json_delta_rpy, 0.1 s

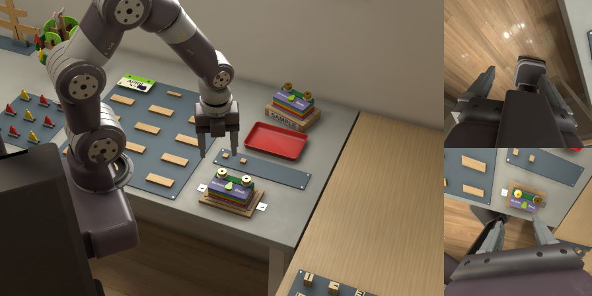R 79 -454 172, 0 0 -100, -30 -95 0, 60. L 451 236 100, 0 0 -100, 0 -100 0, 94. Base. Camera -987 -96 1235, 69 -24 -69, -35 -94 -3

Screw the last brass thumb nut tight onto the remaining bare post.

{"done": true}
